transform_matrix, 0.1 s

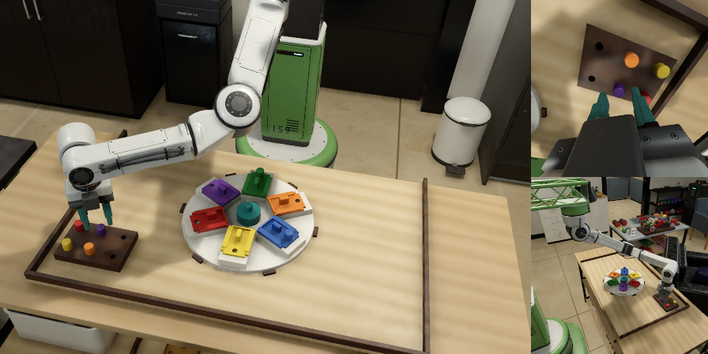R 784 -310 78, 0 0 -100, 50 -87 0, 40. Base. Camera 1524 223 986, -73 -14 -67, -21 98 3
matrix: 0.867 0.498 0.001 0.784 0.498 -0.867 -0.001 -0.310 0.000 0.001 -1.000 0.078; gripper: 0.040
base: 0.000 0.000 0.000

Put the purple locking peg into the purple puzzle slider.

matrix: 0.866 0.499 0.001 0.784 0.499 -0.866 0.001 -0.309 0.001 -0.001 -1.000 0.060
